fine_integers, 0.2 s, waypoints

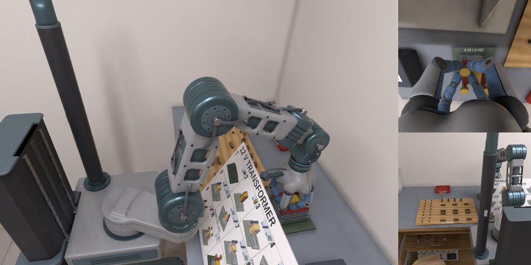R 542 -41 113, 0 1 -100, 68 74 1, 20, tips 0 -19 157, 19 0 157, 0 20 157, -20 0 157. Base. Camera 186 -508 764, 13 79 -60, 99 -15 2
54207,-4098,11309,-11398,-29268,-133,1985,0,-1860,15714,1919,0,15702,0,2025,15716,-1970,0,15680,0,0,0

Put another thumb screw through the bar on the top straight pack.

54207,-4098,10709,-11507,-29276,-32,597,0,-1355,15471,1172,0,15350,-100,1218,15387,-1224,0,15328,-58,0,-2
